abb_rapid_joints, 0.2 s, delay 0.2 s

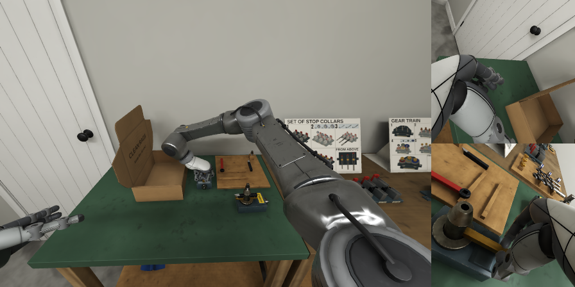R joints 89 51 -104 69 -87 100 -21, 634 -335 54, 4 -2 -100, -58 -81 -1, 0, tips 18 42 122, 19 64 123, 7 49 68, -11 46 60. L joints 36 43 -9 142 -137 90 -47, 519 91 257, 43 -86 -29, -77 -51 37, 104, tips 9 10 133, 25 -112 135, 6 -113 135, -11 -113 131. Torso joints 706. Base. Camera 131 -52 571, 72 -50 -49, -57 -82 0
T_ROB_R: MoveAbsJ [89.3,50.6,-104.0,69.3,-86.7,99.7,-20.9], vmax, fine, tool0;
T_ROB_R: g_MoveTo 0.0;
T_ROB_R: Set_thumb [18.3,41.8,121.9];
T_ROB_R: Set_index [18.6,63.9,123.4];
T_ROB_R: Set_middle [7.2,48.7,67.5];
T_ROB_R: Set_ring [-11.2,46.5,60.2];
T_ROB_L: MoveAbsJ [35.6,42.6,-8.5,142.5,-137.1,90.1,-47.5], vmax, fine, tool0;
T_ROB_L: g_MoveTo 103.7;
T_ROB_L: Set_thumb [8.8,9.9,133.1];
T_ROB_L: Set_index [24.9,-112.5,134.8];
T_ROB_L: Set_middle [6.5,-112.5,135.3];
T_ROB_L: Set_ring [-11.4,-113.2,131.3];
Set_torso [706.1];
Set_base [0.0,0.0,0.0];

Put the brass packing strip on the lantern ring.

T_ROB_R: MoveAbsJ [89.3,50.1,-104.3,66.4,-88.2,98.6,-22.3], vmax, fine, tool0;
T_ROB_R: Set_thumb [21.2,64.8,110.0];
T_ROB_R: Set_index [23.6,42.3,110.7];
T_ROB_R: Set_middle [7.2,49.2,67.9];
T_ROB_R: Set_ring [-11.2,45.9,60.3];
Set_base [-0.1,0.0,0.0];
